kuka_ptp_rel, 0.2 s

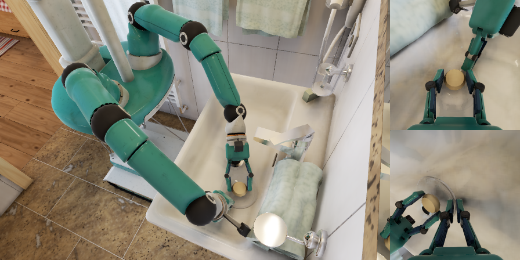R joints 24 62 51 10 64 -12, 622 -328 29, 10 46 -88, -27 -84 -46, 6. L joints -25 85 54 79 23 60, 638 -272 52, 34 -80 -50, -93 -37 -3, 48. Torso joints 493. Camera 736 -598 797, -34 51 -79, 90 41 -12

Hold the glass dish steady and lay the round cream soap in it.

R: GRIP(0.0)
L: PTP_REL {A1 0.37, A2 0.98, A3 -0.71, A4 0.44, A5 0.19, A6 -0.78}
L: GRIP(43.4)
